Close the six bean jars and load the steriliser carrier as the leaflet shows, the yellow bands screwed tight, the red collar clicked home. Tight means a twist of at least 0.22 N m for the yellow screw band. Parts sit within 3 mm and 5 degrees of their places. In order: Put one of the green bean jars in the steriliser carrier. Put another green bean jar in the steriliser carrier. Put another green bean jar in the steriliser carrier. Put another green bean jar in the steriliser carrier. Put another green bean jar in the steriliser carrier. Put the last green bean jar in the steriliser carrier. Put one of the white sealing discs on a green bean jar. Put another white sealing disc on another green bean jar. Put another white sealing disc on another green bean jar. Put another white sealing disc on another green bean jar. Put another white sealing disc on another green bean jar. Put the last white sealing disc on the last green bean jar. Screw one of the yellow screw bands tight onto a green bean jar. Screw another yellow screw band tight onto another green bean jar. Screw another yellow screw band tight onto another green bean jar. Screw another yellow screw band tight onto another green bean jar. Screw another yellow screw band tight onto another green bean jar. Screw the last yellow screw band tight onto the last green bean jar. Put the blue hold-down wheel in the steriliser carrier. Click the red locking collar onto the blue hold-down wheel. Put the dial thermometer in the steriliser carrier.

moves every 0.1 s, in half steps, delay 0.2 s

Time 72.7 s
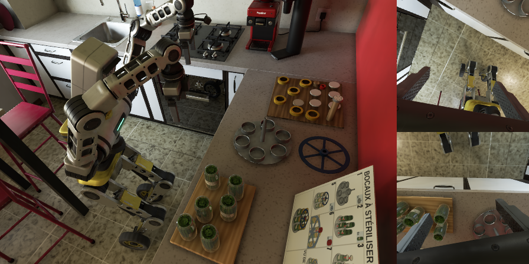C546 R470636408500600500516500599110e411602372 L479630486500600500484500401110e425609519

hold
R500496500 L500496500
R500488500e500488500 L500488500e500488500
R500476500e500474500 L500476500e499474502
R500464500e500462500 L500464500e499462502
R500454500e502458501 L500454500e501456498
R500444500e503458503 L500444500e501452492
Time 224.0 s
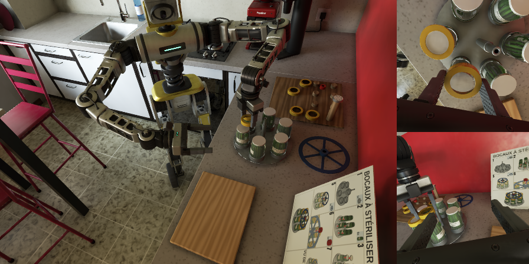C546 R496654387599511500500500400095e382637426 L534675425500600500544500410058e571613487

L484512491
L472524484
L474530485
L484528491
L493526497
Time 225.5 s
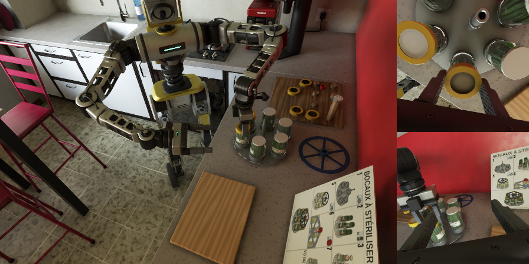C546 R496654387599510500500500400095e382637426 L528683422500600500485500401058e568617481

L502512501500610500500e503506503
L502512501500610500500e503506503
L502512501500610500500e502510501
L502512501500610500500e502510501
L502512501500610500500e503506503
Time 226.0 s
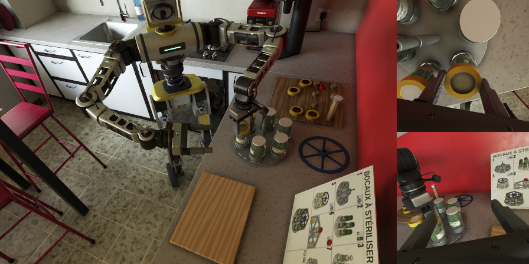C546 R496654387599510500500500400095e382637426 L528683422500600500409500458058e568618481

L502512501500610500500e503506503
L502512501502610501500e503506503
L502512501502610501500e499506497
L502512501500610500500e503506503
L502512501500610500500e503508503
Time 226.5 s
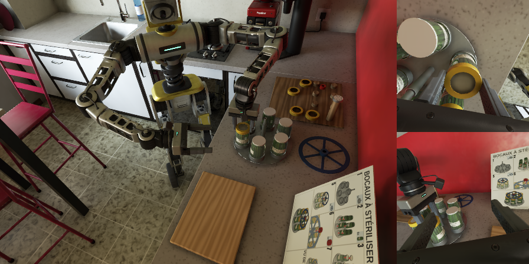C546 R496654387599510500500500400095e382637426 L528683422500600500416500554058e568619482

L502512501500610500500e499508497
L502512501500610500500e499506497
L502512501500610500500e499506497
L502512501500610500500e499508497
L502512501500610500500e499508497
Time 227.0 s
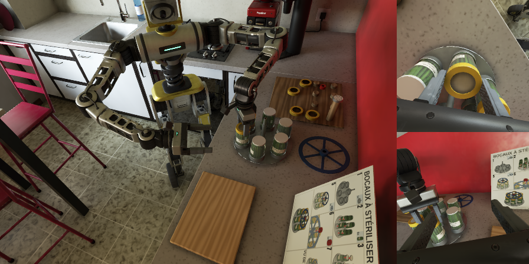C546 R496654387599511500500500400095e382637426 L528684422500600500499500600057e568619482

L502512501500610500500e499508497
L502512501500610500500e500504500
L502512501500610500500
L502512501500610500500
L502512501500610500500
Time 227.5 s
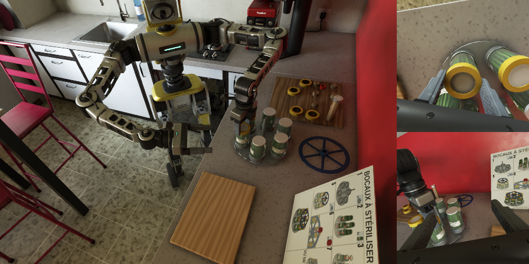C546 R496654387599510500500500400095e382637426 L528684422500600500588500547058e568620482

L502512501500610500500e499504497
L502512501500604500500
L502512501500566500500
L502512501500526500500
hold
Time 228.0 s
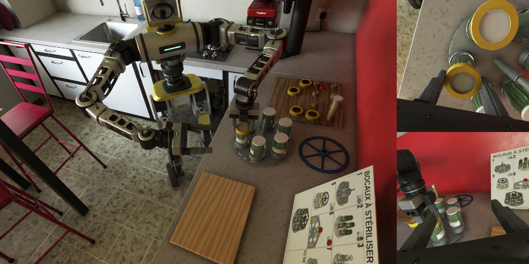C546 R495654387599510500500500400095e382637426 L528684422500600500594500465058e568621482

hold
L502486501
L502458501500494500500
L501426498498458499500
L500408500498418499500e497456503
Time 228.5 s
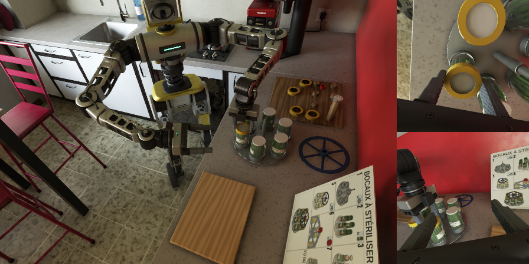C546 R496654387599511500500500400095e382637426 L529682422500600500592500461058e569620482

L498404499500398500500e494448504
L498406499500394500500e491452501
L500422500500394500500e491462501
L500442500500394500500e493470501
L500468500502394501500e495478502
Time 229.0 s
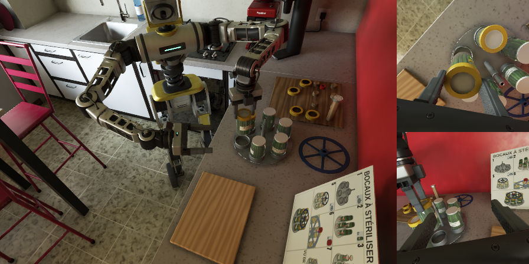C546 R496654387599511500500500400095e382637426 L528659422500600500593500538058e567608483

R501502503 L500486500500394500500e496484500
R509510516499494502500 L500498500500392500500e497490501
R515516532500486504500 L500500500500394500500
R523522544500480504500 L500498500500394500500
R526526549499478502500 L500498500502394501500e497490501
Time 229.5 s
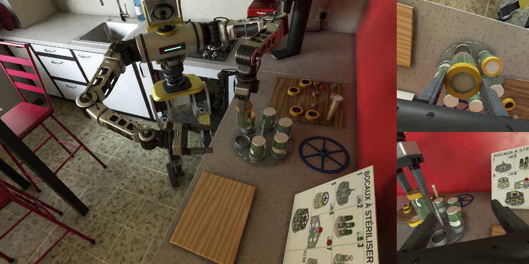C546 R497655389599511503503500400095e383637426 L528654422500600500520500598058e566604484

R526530554499476502500 L500498500502394501500
R526528554499476502500 L500498500500394500500e497484503
R528528554500476500500 L499498502501394498500
R528526554501476498500e538510496 L499498502500394500500
R531524551501476496500 L500498500500394500500
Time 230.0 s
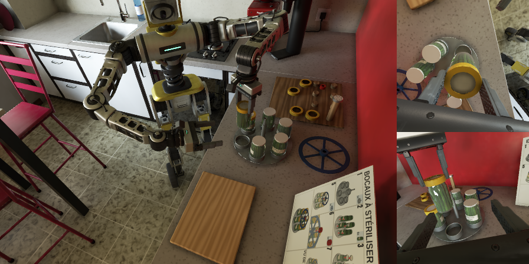C546 R504662402596514524524500403095e391640425 L529654422500600500431500572058e566601484

R538520550501480496500 L500498500500394500500e495484502
R550514548501486496500 L500498500500394500500
R563508542501492498500 L500496500500392500500
R571504537 L499498502500392500500e495486502
R573502534 L500498500500394500500
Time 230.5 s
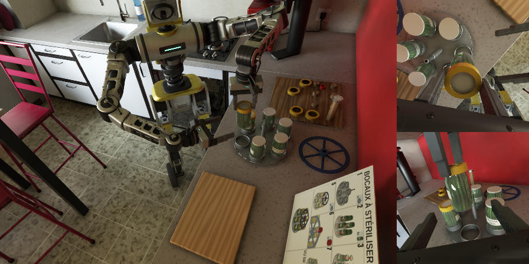C546 R514668416591510541541500409095e404644425 L529654422500600500401500483058e565599485

R565500531 L500498500500394500500e494482504
R557498525 L500498500500400500500
R535500514 L500496500500438500500
L499498502500478500500
L500498500500496500500
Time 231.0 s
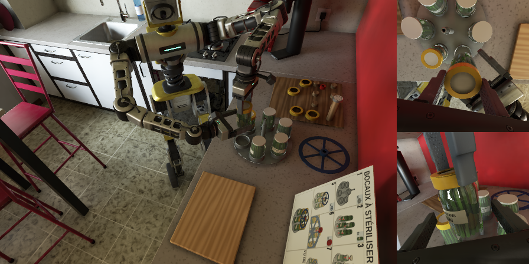C546 R532668424590510541542500409095e417646427 L529654422500600500457500410058e563595485

hold
R499500502500500500460
R499500502500500500460
R500500500500500500460
R498500499500500500482
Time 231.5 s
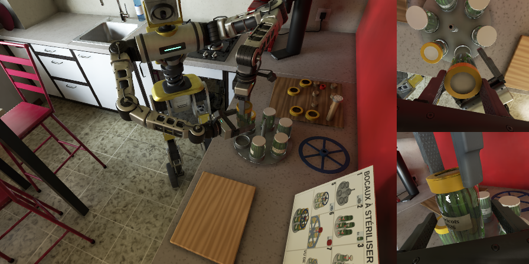C546 R532668424591510541541500409061e417646427 L529654422500600500458500409058e564595485

hold
hold
L500498500498506499500
L500498500498542499500
L500498500498582499500e503506499
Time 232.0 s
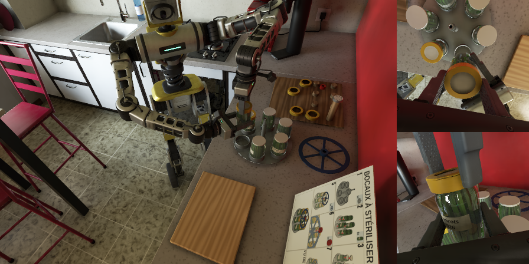C546 R532668424591511541541500409057e417646427 L529654422500600500457500410058e564595485

L500498500500600500500
L500498500500604500500
R500500500 L500498500498604499500
L500498500498604499500e504510500
L500498500500604500500
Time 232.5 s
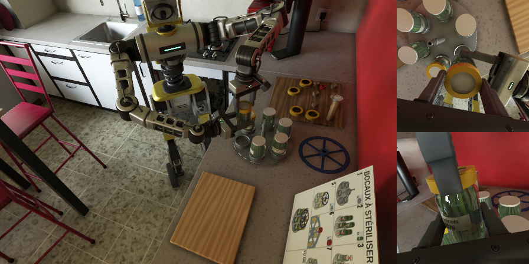C546 R532668424591511541541500409057e417646427 L528654422500600500404500473057e565599485

L500498500500604500500
L500498500500604500500e503508499
L500498500500606500500
L500498500501606498500
L500498500501604498500e501508498
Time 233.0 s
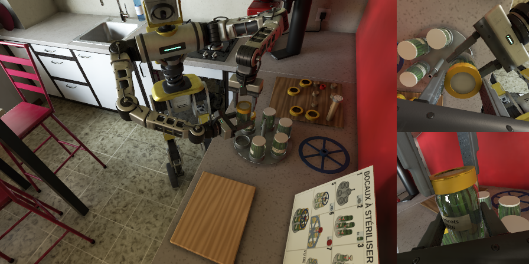C546 R532668424591510541541500409057e417646427 L528654422500600500429500571057e566602484

L502498501500604500500
L502498501500604500500e502506501
L500498500499604497500
L500498500499606497500
L500498500501606498500e501506498
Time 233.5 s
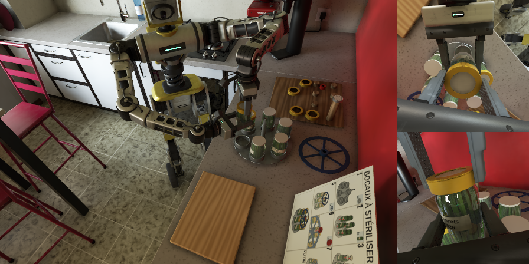C546 R532668424591510541541500409057e417646427 L529654422500600500507500600058e566605484

L502498501501604498500
L500498500501604498500
L500498500501604498500e501506498
L500498500498606499500
L500498500498598499500
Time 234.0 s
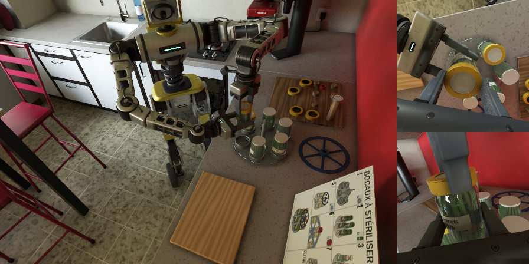C546 R532668424591510541541500409057e417646427 L528654422500600501586500551058e567607483

L502498501501562498500
L499498502501528498500
hold
hold
R499498504502490501538
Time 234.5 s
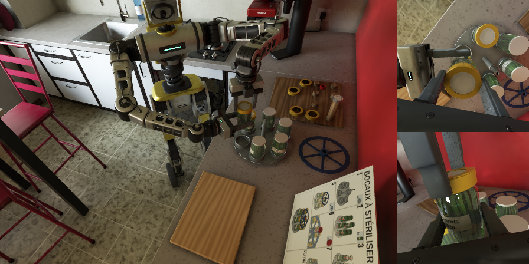C546 R532668423592510537537499407057e415646427 L529654422500600500599500512058e567609482

hold
L500496500500508500500
L500496500500502500500e499494502
R496500500 L500498500500492500500e499494502
R472500489 L500498500500460500500e499492502
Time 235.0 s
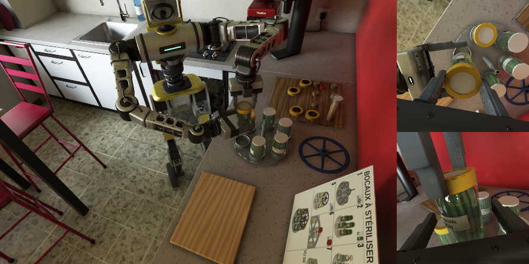C546 R532668424591510541541500409095e417646427 L529654422500600501600500506058e567608482

R445500476 L500498500500426500500
R424500465 L498496499500408500500
R414498461500500500500 L498498499500406500500e499490504
R418494456499504502500e431484494 L500498500500406500500
R433490458499508502500e441480496 L500498500501412498500
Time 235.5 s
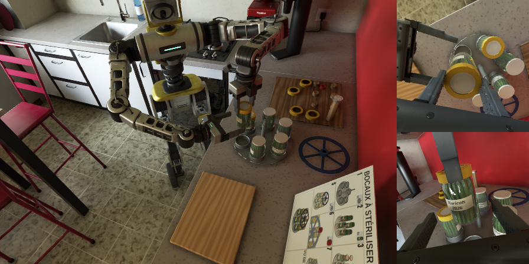C546 R515668416591511540541500409095e404645426 L529655422500600500572500570058e567607483

R461492474 L499496502500444500500
L499498502500478500500
R500500500
L500498500
hold
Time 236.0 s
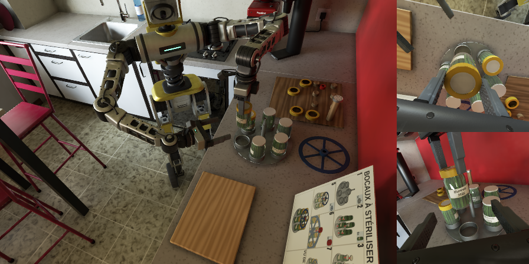C546 R508666411592511538538500407095e397642425 L529654422500600500544500590058e566605483

R497498497500502500500 L500502500
R489490478499510502500 L498524499
R480480459499518504500 L497548501
R474476451499522504500 L497572503
R474476451499524502500 L499582502
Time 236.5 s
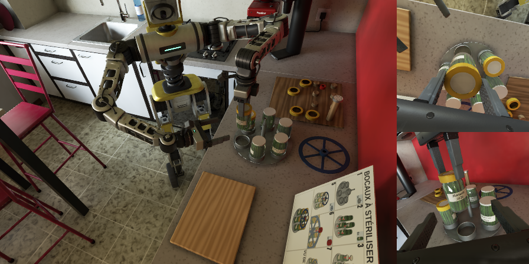C546 R506664407594513531531500405095e393641425 L528660422500600500544500590058e567608483

R474474451500524500500 L502578501
R474474451498522499500 L500564500e501522496
R474474451499522497500 L500548500e501514498
R476474454501522496500 L500536500e501514498
R478478459501518496500 L500530500e501516498
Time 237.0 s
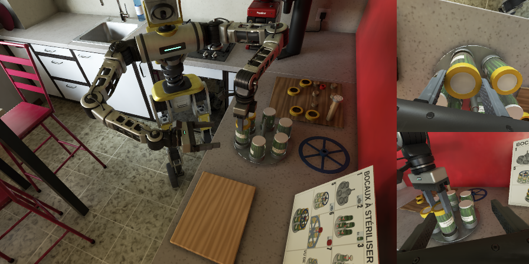C546 R499658394599513511511500401095e385637426 L528679422500600500545500590058e568615482

R483482467500514496500 L500528500e499508497
R490490481 L499518502e500502500
Le500500500
R500498500500502500500
hold
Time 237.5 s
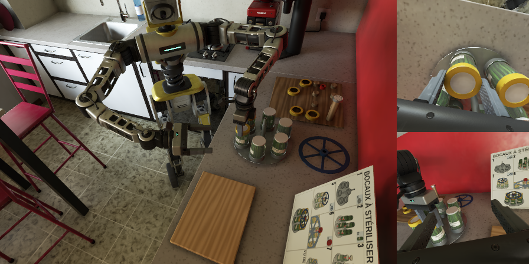C546 R496654387599510500500500400095e382637426 L528684422500600500545500590058e568618481

R500502500500500500500
hold
R500500500
L500502500500500500516
hold
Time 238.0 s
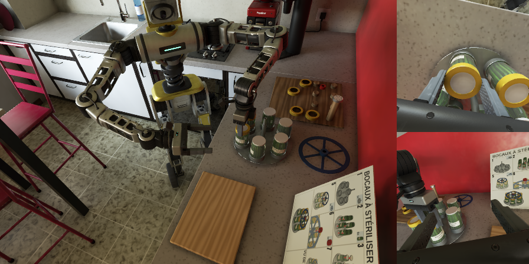C546 R496654387599510500500500400095e382637426 L528684422500600500545500590058e568618481

hold
hold
L500494500
L503470503500498500500
L508444507500492500500
L526434526500476500500
